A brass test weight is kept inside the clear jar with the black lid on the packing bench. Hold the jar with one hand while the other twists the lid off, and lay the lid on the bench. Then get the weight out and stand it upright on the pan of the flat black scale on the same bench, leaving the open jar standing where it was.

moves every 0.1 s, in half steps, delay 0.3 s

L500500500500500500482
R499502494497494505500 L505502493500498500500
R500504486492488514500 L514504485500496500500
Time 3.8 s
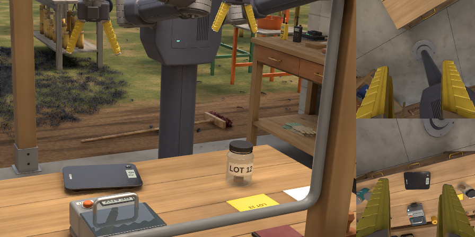C517 R442591681500600500599500510110e516552720 L553584770500600500401500489110e636540790

R499508472486476527500 L526508471500494500500
R497512458478464538500 L535514457500490500500
R499514449476456547500 L543518446500488500500
R505514444475452553500 L549518441498488500500
R515510447477448557500 L551516441498486500500
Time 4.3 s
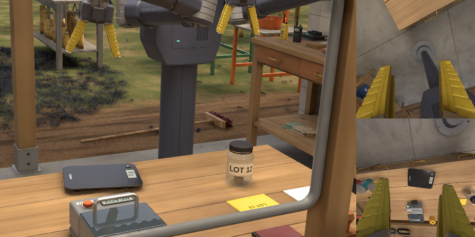C517 R441592676483598488595519526110e522565721 L558585764500600501401500484092e638541792

R524508449483446558500 L551518441500486498500
R534508450487446557500 L548520437500486498500e506516501
R541508452487446557500 L543522434498486498500
R549512457490444559500 L536528425498484500500
R560516461492444558500e469644554 L529532418498484500500
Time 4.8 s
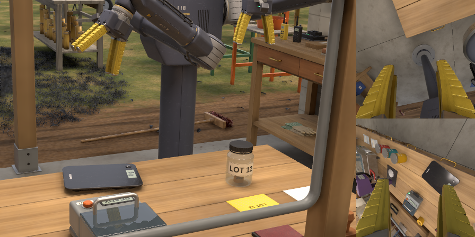C517 R446595662452576456552565556110e529601731 L571590748500600501404500472092e642544795

R571522464494444558500e431656550 L524536415498484498500
R582528468496444558500e405654547 L522538413498484498500
R589534473496444558500e405634551 L519538411498484498500
R596540478497444555500e412612554 L519540409498484498500
R602546489497444553500e412598556 L513542411498486498500
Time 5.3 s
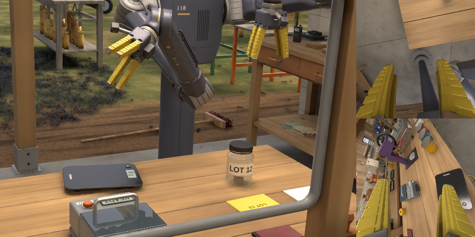C517 R464599652449545426480577560110e517640744 L579599726500600501409500459092e638549789

R605554498496444549500 L507544412498486500500
R611564505496444547500 L501544411498486500500
R613568511496446547500 L497546409498486498500
R611570518493448544500 L493546410498486498500
R606570525495450539500 L493548412498486498500
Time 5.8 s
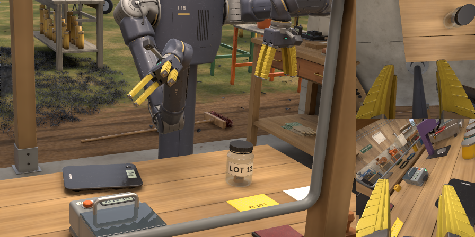C517 R492613650476524406422554533110e494665759 L583610703499600501416500446092e626556777

R597568532496454533500 L494546418498488498500
R584564538494458525500e421522522 L491540424498488500500
R578564543495460521500 L493532434498490500500
R579566547495462521500 L494526450498492498500
R579566549494462521500 L494518466
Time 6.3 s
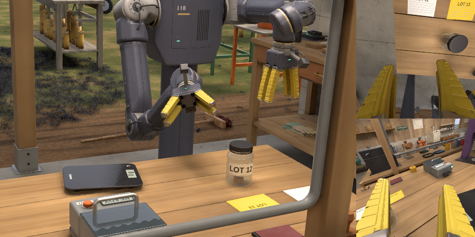C517 R519631657511516402403523493110e470675767 L582622681499600501423500436092e603564764

R577562550493462519500 L497508482
R566556541495466517500e450496492 L497504492
R547540528498476513500
R529524517499484508500
R513510506499492504500
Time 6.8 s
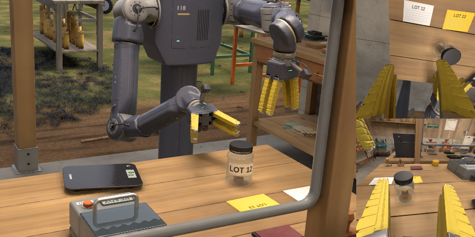C517 R540648671539516409408504461110e455677770 L582626673500600501425500434092e587568759

R504504501
hold
hold
hold
hold
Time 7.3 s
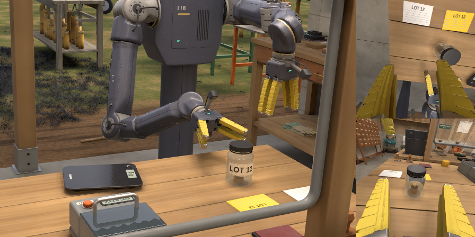C517 R544652673545517412411500455110e452676769 L581626673500600500425500434092e587568759

R504508489
R512520476
R520532460
R524538449
R527536443
R529530442
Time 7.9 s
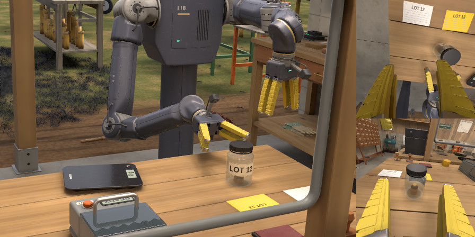C517 R546655668544517412411500455110e454675766 L581626673500600500425500434092e587568759

R528524449e532486472
R524518453e530486475
R516510465e523488478
R510508476e514492485
R506504489e507496493
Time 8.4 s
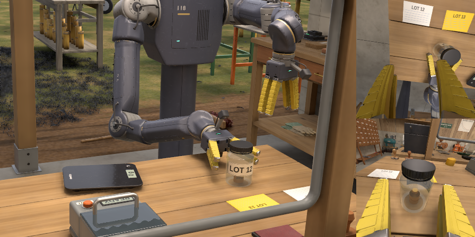C517 R554663654545517412411500455110e462672759 L581626673500600500425500434092e587568759

Re502498498
hold
R500500500500500500460
R500500500500500500460
R500500500500500500460
R500500500500500500460
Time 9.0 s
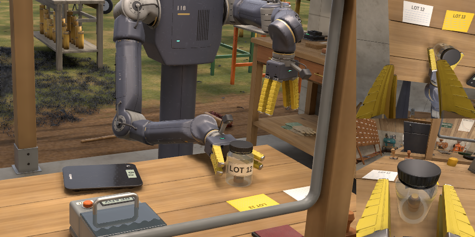C517 R555664651545517412411500455110e464670757 L581626673500600500425500434092e587568759

R500500500500500500464
hold
hold
hold
hold
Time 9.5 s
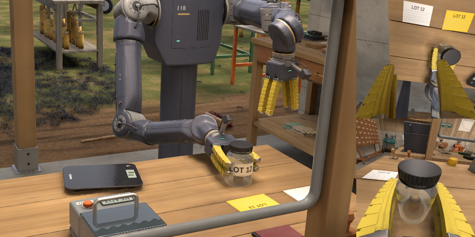C517 R555664651545517412411500455075e464670757 L581626673500600500425500434092e587568759

hold
R502490502 L486492498
R505482507500498500500 L469484497
R517472515500492500500 L463482498
R531470527500484500500 L469484497498500500500
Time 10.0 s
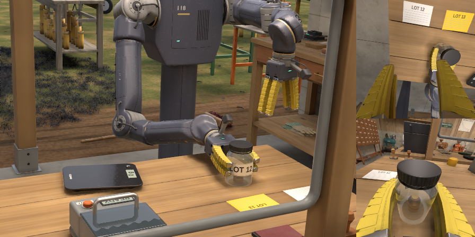C517 R555664651545517412411500455074e464670757 L581626673500600500425500434092e587568759

R550474542500474500500e475484472 L479490497
R560482555500464500500e465476461 L490494500
R565490560500458500500e459468452
R562494556500458500500e462460446
R548500545502466500500e472464454
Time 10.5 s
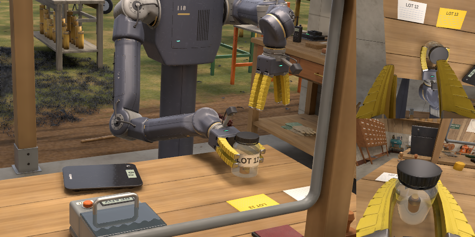C517 R564658658557517419418500443074e459667751 L574622672500600500425500434092e584566758

R531500529502476502500
R515500516
R507498507500494500500
hold
hold
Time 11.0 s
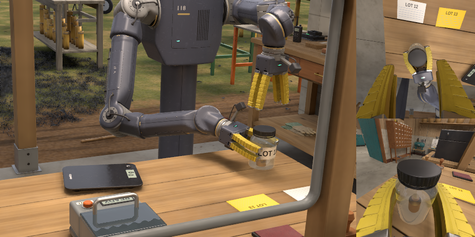C517 R576657670577518439438500422074e453660741 L574622672500600500425500434092e584566758

hold
L500508500
L500518500
L500530500
L500540502502500500500
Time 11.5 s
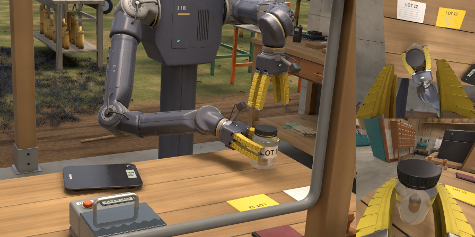C517 R577657670578517440439500421074e453659741 L574622672500600499425500434092e584566758

L498548502
L498552500
L500550500
L500546500
L500534500
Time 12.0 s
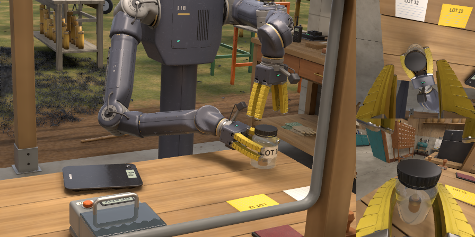C517 R577657670578517440439500421074e453659741 L573632672500600501425500434092e584572758

L500522500500500500460
L500510500500500500460
L500504500500500500460
hold
hold
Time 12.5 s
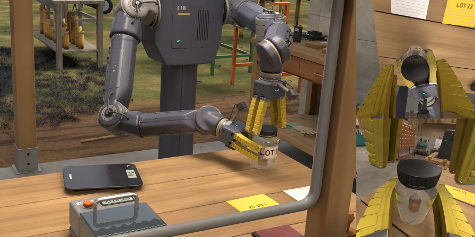C517 R577657670578517440439500421074e453659741 L573642672500600501425500434092e583577758

L500498502500500500463
hold
L500500500
hold
hold
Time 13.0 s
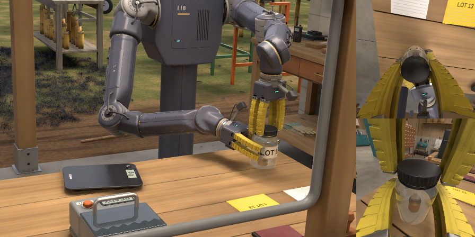C517 R577657670578517440439500421074e453659741 L573642673500600501425500434060e584577758

hold
L500500500500490500500
L500500500500474500500
L498498500500454500500
L500500500500434500500
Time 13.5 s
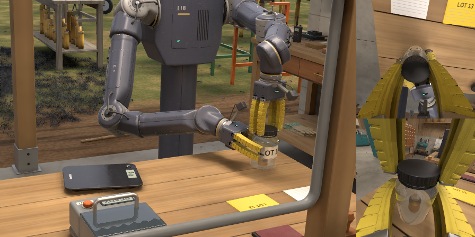C517 R577657670578518440439501421074e452659740 L573642673500600500425500433059e583577758

R500500500500510500500 L500500500500412500500
L500500500502396500500
L500500500502390500500e494510499
R500498500498502500500 L500498500500392500500e502510500
L500498500500392500500
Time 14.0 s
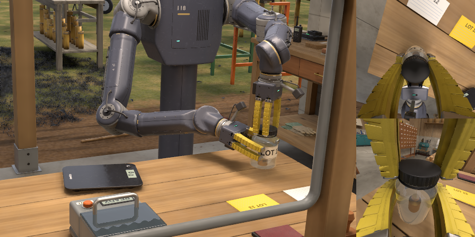C517 R577657670578518440439500421074e453660741 L573642673500600501470501404059e583578758

L500498500500392500500
R500500500498498500500 L498500500500394500500
L500500500500394500500
L500498500500392500500
L498498500502392500500
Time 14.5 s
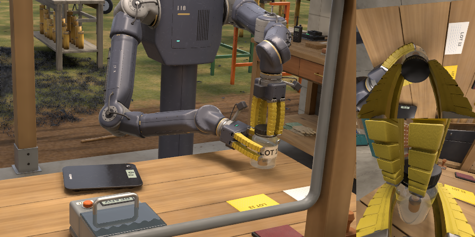C517 R577657670577518439438500422074e453660741 L573642672500600501565500424059e583579758

L498498502502394500500
L498498500500394500500
L500498500500392500500
L500498500500392500500
L498498500500394498500
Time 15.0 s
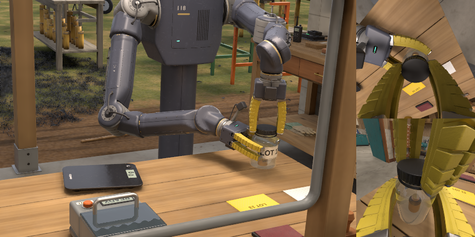C517 R576657670578517439438500421074e453660741 L573641673500600501599500512059e583580758

L498498500500394498500
L498498500502392500500e492510499
L500498500502392500500
L500498500500394498500
L498498500500394498500
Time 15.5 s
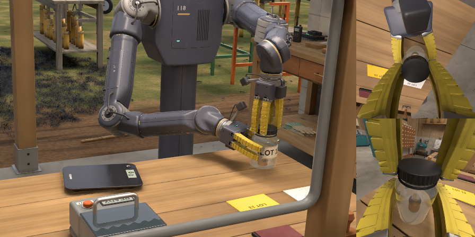C517 R576657670578517439438500421074e453660741 L573641673500600500545500589059e583581758

L498498500500392500500
L498498500502392500500
L500498500502394500500
L500498500500396498500
L498498500500410498500e502494500
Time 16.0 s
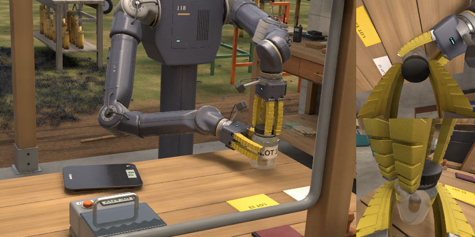C517 R576657670578517439438500421074e453660741 L573641673500600500450499586059e583583758

L498498500500428500500
R500498502500500500500 L500498500500448500500
L502500500500464500500
R500498500 L500496500500482500500
L498492500
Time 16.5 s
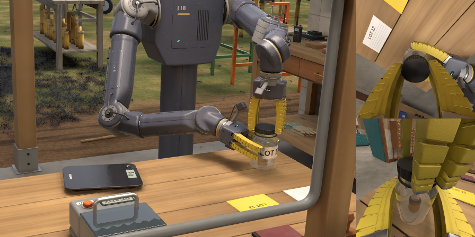C517 R577657670578517439438500421074e453660741 L573641673500600501403500523059e583582758

hold
L500498500
hold
hold
L500486500
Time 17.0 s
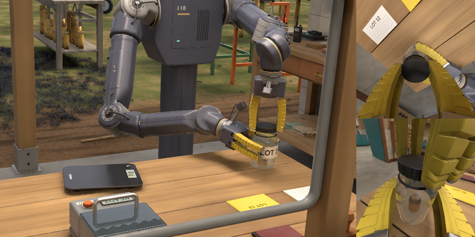C517 R577657670578517439438500421074e453660741 L573640673500600501401500512059e583581758

L500474502
L501460516500508500500
L501458532500518500500
L503466552500528502500
L501480567502536502500
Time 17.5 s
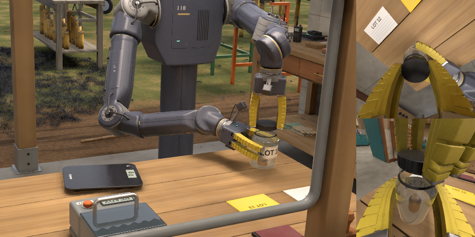C517 R577657670578517439438500421074e453660741 L573636673500600501401500512059e587579759

L501496577502544502500
L500518585502552502500
L500544585502558502500
L497578576505562503500
L502600557502560502500
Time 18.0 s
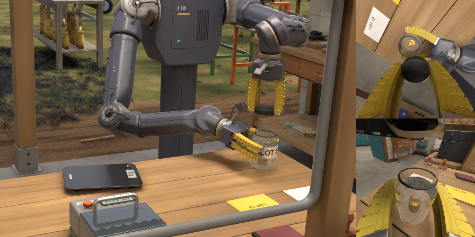C517 R577657670578517439438500421074e453660742 L574630689501600499409501542059e613581768

R498500500502500500500 L500614549500558502500
R494498501508502497500 L500612545500554500500
R486496500517510491500 L500604536500546500500
R478496500526516483500 L499592529500536500500
R469494499536524476500 L499574520500524502500
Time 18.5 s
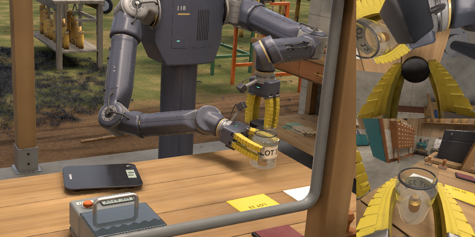C517 R576657670578518439438501421074e453660741 L574653706500600500444500583059e624596776

R463492498546530472500e533544561 L500556510500512500500
R460492501551532469500e544544566 L501536504
R460494501551534469500 L500520500498500500525
R459494499551534469500 L500508500
R459494499551534469500 L500502500500500500500
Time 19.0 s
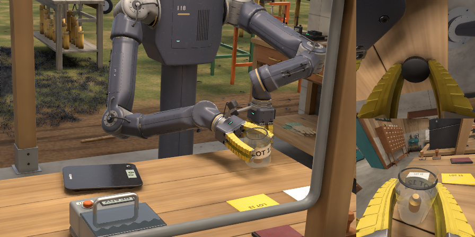C517 R569655670569524432429537440074e458669753 L574674711500600501466499594059e625607780

R459498499550532469500
R462504500548532472500e565514546 L500500500
R464512500548530472500e566510543
R464518502546530472500 L500500500
R464522500546530472500 L500494500
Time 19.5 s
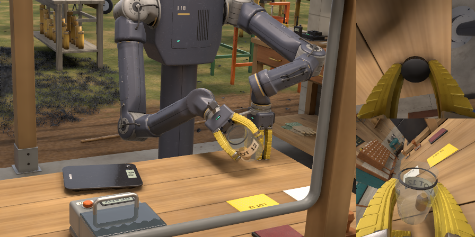C517 R558655670558539428435575488074e472674766 L574676711500600500466500594071e625607780

R466524502546528474500 L500484500
R466524502546528474500 L500464502
R468522501544526474500e556490517 L498446513
R472518501538524473500e549490512 L497426531
R476512500532518476500e536490506 L494420550
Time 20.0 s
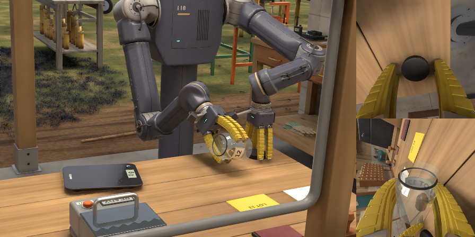C517 R548660670552555434459583537074e486675774 L574673711500600500466500594084e625605780

R482506499525510478500e518494501 L491420566
R487502498518506477500e508496497 L492434572
R489500498512502478500e500500498 L496452558
R491498497510500478500 L496470535
R493498495510500476500 L497484519
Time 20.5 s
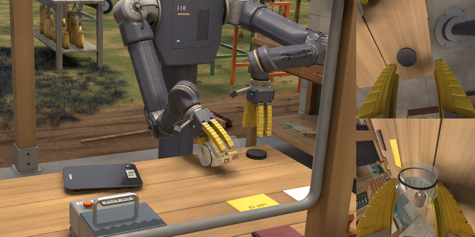C517 R542664670555561443486574566074e494673776 L572654723500600499466501594084e635595784

R493496495510500476500 L497494509
R491496495510500476500
R489494496510500476500 L500500500
R487494496510500476500
R487494496510500474500e494502499
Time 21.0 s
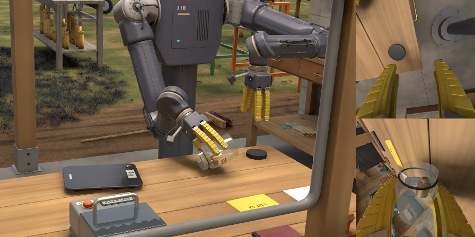C517 R540663669567553449502568573074e492673775 L572648730500600500466500594084e637592786

R487494494511500472500e496502499
R489494496512500474500
R489496496510500478500
R491498497507500483500
R495498497
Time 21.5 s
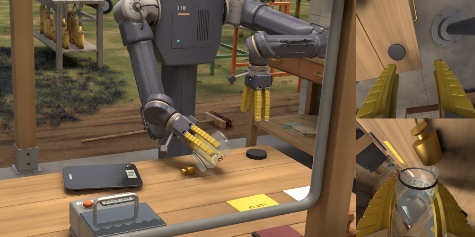C517 R536662668579540453518558580074e489674774 L572648730500600500466500594084e637592786

R498500498501500496500
hold
hold
hold
R504496501
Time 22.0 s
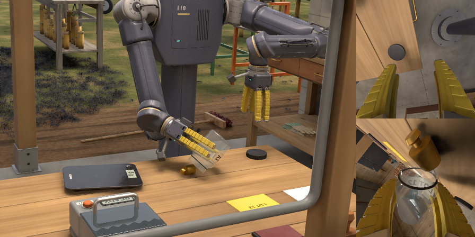C517 R535661667583533455524552582074e488674774 L572648730500600500466500594084e637592786

R509490505
R515482507
R520474509e520494501
R524464508497500507500e525490494
R525456506494500515500e522486486
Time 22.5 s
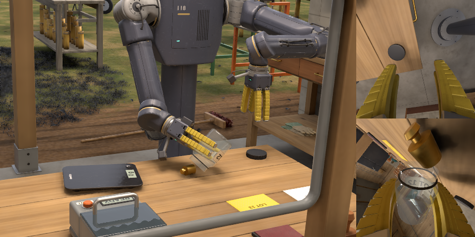C517 R537659668583533455524552582074e489674774 L572648730500600500466500594084e637592786

R522462500487500531500e518484477
R517472493481500546500e515482471
R514484487476500559500e513480467
R511494484471500570500e509482468
R509498482468500572500e503484471
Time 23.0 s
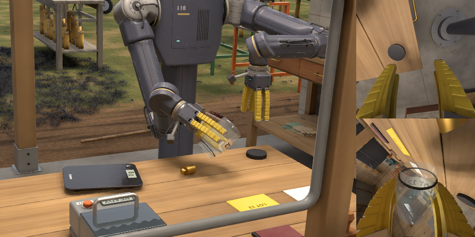C517 R542650669574546451512563577074e494670769 L572648730500600500466500594084e637592786

R509498482467498571500e495488472
R511500480462492565500e473496472
R513504480458484560500
R513510480453476555500
R514512477450470549500
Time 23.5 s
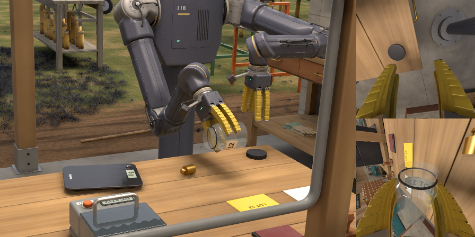C517 R545649664538565435464576555074e493666761 L572648730500600500466500594084e637592786

R516514477449466547500
R516512477450466549500
R519512479450466549500
R519512479450464549500
R518512477449464547500
